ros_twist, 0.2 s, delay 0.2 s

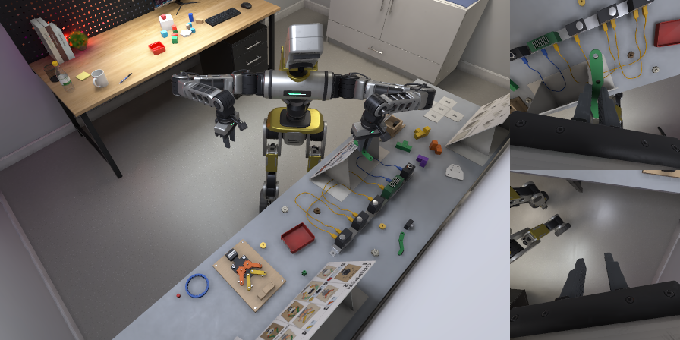R 371 -258 348, 0 0 -100, 93 -36 0, 30. L 368 261 348, 0 0 -100, 29 -96 0, 12. Base. Camera 1267 -13 1303, -62 -10 -78, -11 99 -5

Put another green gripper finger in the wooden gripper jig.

right_twist: {linear: {x: 0.000, y: 0.000, z: 0.000}, angular: {x: 0.00, y: 0.00, z: 0.00}}
right_gripper: {position: 0.030}
left_twist: {linear: {x: 0.000, y: 0.000, z: 0.000}, angular: {x: 0.00, y: 0.00, z: 0.00}}
left_gripper: {position: 0.000}
cmd_vel: {linear: {x: 0.018, y: 0.003}, angular: {z: 0.65}}
